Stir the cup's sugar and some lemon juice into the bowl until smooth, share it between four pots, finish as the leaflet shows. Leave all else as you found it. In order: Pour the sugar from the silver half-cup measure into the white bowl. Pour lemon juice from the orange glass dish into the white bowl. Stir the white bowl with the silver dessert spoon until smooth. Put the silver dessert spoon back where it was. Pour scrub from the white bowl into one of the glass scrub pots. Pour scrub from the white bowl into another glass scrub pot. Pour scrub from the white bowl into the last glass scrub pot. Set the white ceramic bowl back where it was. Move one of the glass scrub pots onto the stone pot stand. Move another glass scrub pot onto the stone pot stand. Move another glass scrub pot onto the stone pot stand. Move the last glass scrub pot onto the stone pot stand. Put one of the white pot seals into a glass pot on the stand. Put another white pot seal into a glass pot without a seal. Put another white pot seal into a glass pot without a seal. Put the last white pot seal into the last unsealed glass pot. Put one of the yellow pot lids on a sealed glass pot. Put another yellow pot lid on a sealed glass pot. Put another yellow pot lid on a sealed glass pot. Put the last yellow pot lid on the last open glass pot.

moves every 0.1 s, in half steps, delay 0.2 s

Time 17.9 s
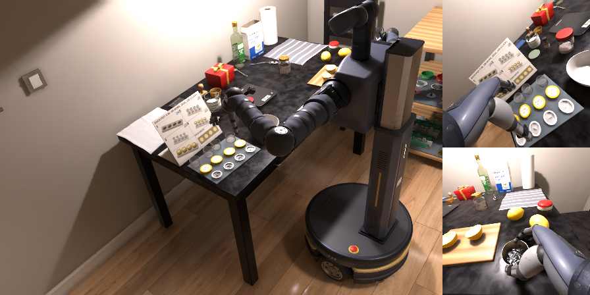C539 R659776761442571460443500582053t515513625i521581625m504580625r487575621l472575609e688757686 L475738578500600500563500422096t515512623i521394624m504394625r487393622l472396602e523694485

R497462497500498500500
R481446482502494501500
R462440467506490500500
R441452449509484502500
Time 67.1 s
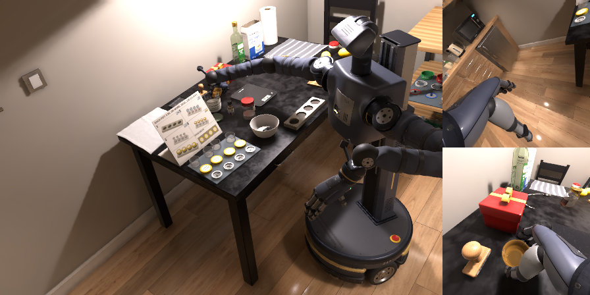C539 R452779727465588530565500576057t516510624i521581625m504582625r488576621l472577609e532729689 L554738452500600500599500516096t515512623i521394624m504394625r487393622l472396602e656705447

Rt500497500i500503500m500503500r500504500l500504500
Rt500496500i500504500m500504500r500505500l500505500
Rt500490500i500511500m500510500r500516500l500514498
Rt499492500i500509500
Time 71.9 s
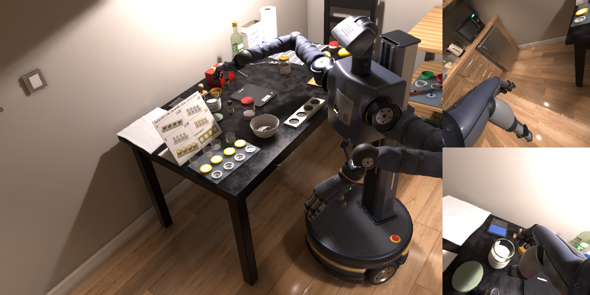C539 R465744683467595499432477570050t515514624i521579626m504580626r488580621l472582609e566711709 L554738452500600500599500516096t515512623i521394624m504394625r487393622l472396602e656705447

R513492447508450492500
R513494447508448492500
R515492446508448492500
R515492446508450492500
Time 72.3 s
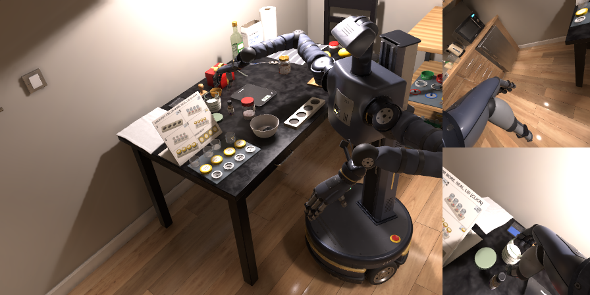C539 R468742671475597495410479538050t515514624i521579626m504580626r488580621l472582609e570710710 L554738452500600500599500516096t515512623i521394624m504394625r487393622l472396602e656705447

R515492446510450489500
R513492447510450489500
R513494447508448492500
R514492445508448492500
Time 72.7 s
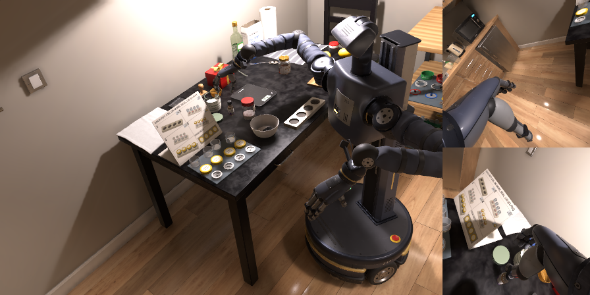C539 R472740659484599493401484499050t515514624i521579626m504580626r488580621l472582609e568710709 L554738452500600500599500516096t515512623i521394624m504394625r487393622l472396602e656705447

R514492445508450492500
R514494445508450492500
R513494449508452492500
R512494458508460492500
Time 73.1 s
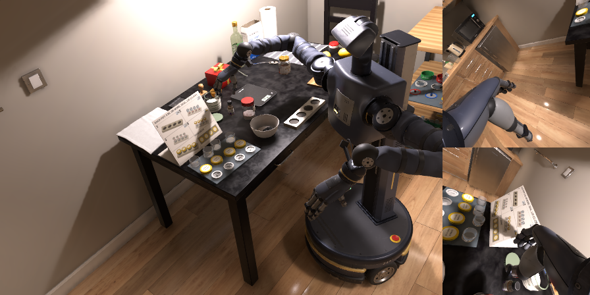C539 R475739647493600496408492461050t515514624i521579626m504580626r488580621l472582609e561712707 L554738452500600500599500516096t515512623i521394624m504394625r487393622l472396602e656705447

R508496469505470495500
R504498482501484498500
hold
hold
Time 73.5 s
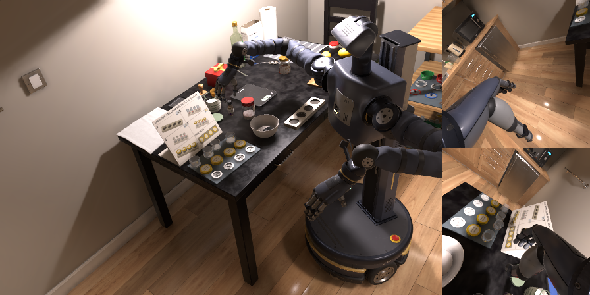C539 R478738638499600500424500435050t515514624i521579626m504580626r488580621l472582609e552714704 L554738452500600500599500516096t515512623i521394624m504394625r487393622l472396602e656705447

hold
hold
B500500501
B500500506
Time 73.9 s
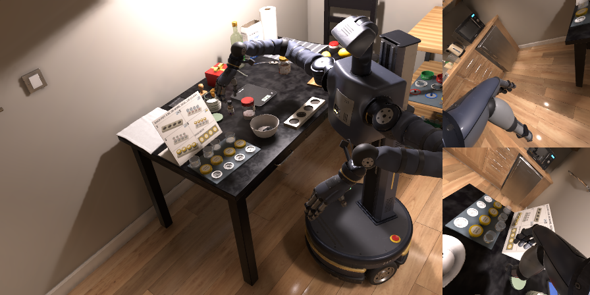C539 R478738637500600500425500434050t515514624i521579626m504580626r488580621l472582609e552715704 L554738452500600500599500516096t515512623i521394624m504394625r487393622l472396602e656705447

B500500517
R502500499 B500500529
R501500498 L501500498 B500500541
R501498496 B500500551
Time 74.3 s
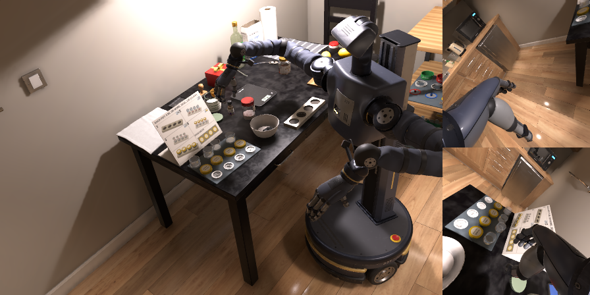C539 R477738634500600500426500432050t515514624i521579626m504580626r488580621l472582609e549715702 L557738451500600500598500518096t515512623i521394624m504394625r487393622l472396602e659705448

L504500499 B500500559
R499500498 B500500566
B500500572
B500500576
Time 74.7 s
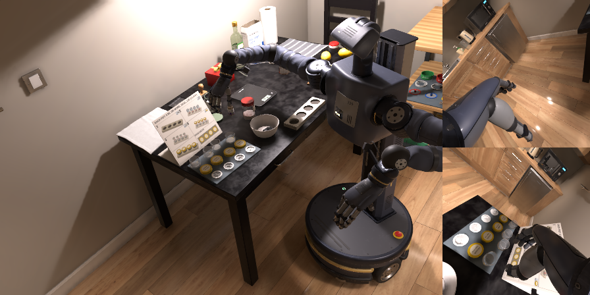C539 R471738612500600500437500422050t515514624i521579626m504580626r488580621l472582609e532715690 L577738442500600500595500533096t515512623i521394624m504394625r487393622l472396602e678704455

B500500577
B500500578
R500498500 B500500576
B500500572
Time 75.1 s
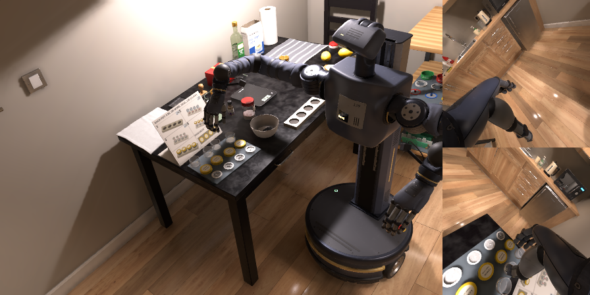C539 R468738577500600500456500410050t515514624i521579626m504580626r488580621l472582609e510715667 L609738435500600500585500553096t515512623i521394624m504394625r487393622l472396602e705704471

B500500567
B500500560
R501500502 B500500551
B500500541
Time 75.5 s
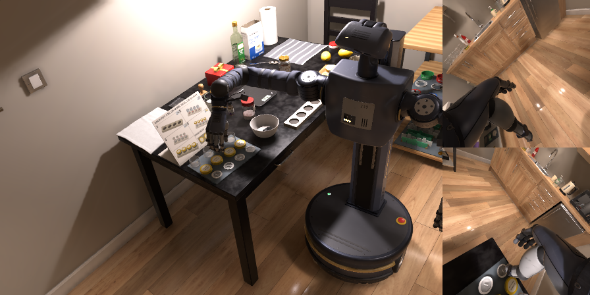C539 R472738543500600500477500403050t515514624i521579626m504580626r488580621l472582609e494715640 L642738436500600500571500570096t515512623i521394624m504394625r487393622l472396602e728704492

R499500502 L498500501 B500500530
B500500518
B499500507
R499500502 L498500499 B494500501
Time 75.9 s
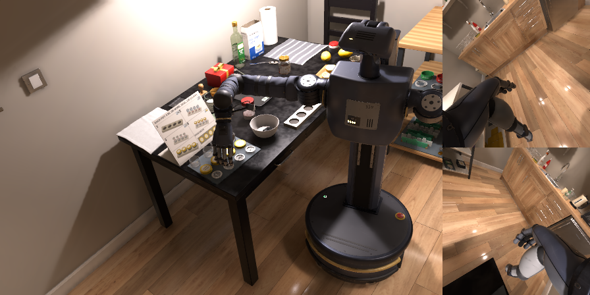C539 R479738524500600500490500401050t515514624i521579626m504580626r488580621l472582609e488715623 L660738440500600500561500579096t515512623i521394624m504394625r487393622l472396602e738704506

R499500504 L498498501 B486500499
B477500499
B468500500
B459500500
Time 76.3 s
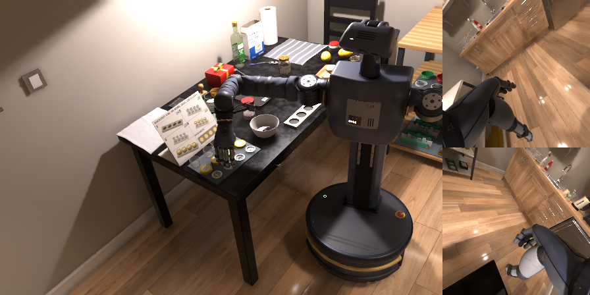C539 R480738525500600500491500400050t515514624i521579626m504580626r488580621l472582609e488715625 L663738442500600500560500580096t515512623i521394624m504394625r487393622l472396602e740705510

B451500500
B445500500
B440500500
B436500500
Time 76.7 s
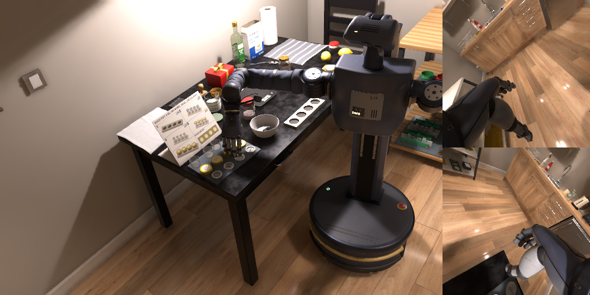C539 R488738540500600500491500400050t515514624i521579626m504580626r488580621l472582609e496715640 L670738458500600500561500580096t515512623i521394624m504394625r487393622l472396602e748705525

B433500500
B431500500
B430500500
R500500500 L500500500 B432500500
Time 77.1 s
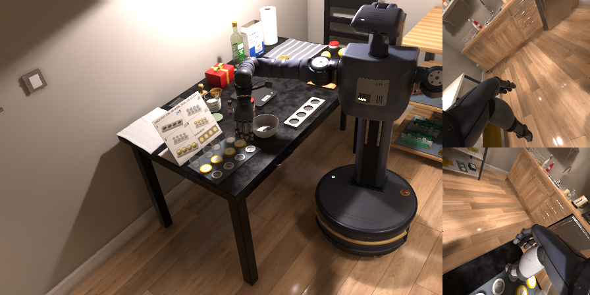C539 R501738565500600500491500400050t515514624i521579626m504580626r488580621l472582609e509715664 L683738482500600500561500580096t515512623i521394624m504394625r487393622l472396602e761705549

B434500500
B438500500
B442500500
B448500500
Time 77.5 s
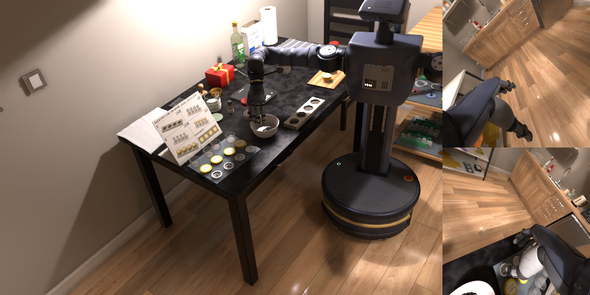C539 R515738592500600500491500400050t515514624i521579626m504580626r488580621l472582609e523715691 L697738509500600500560500580096t515512623i521394624m504394625r487393622l472396602e774705576

B455500500
B464500500
B472500500
B481500500
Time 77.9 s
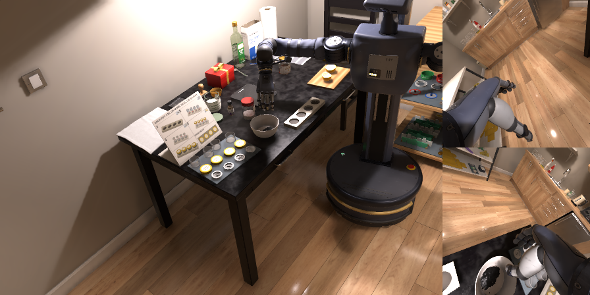C539 R526738614500600499491499400050t515514624i521579626m504580626r488580621l472582609e535715714 L709738531500600500560500580096t515512623i521394624m504394625r487393622l472396602e787705599

B490500500
B497500497
B500500489
B501500477
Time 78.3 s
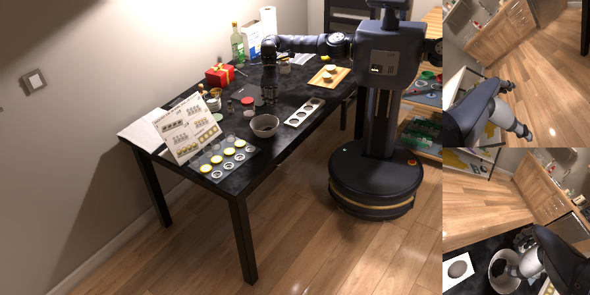C539 R529737620500600499491499400050t515514624i521579626m504580626r488580621l472582609e537715719 L712738537500600500560500580096t515512623i521394624m504394625r487393622l472396602e789705604

R499500502 B501500465
L496498501 B500500455
R499500502 B500500447
B500500439
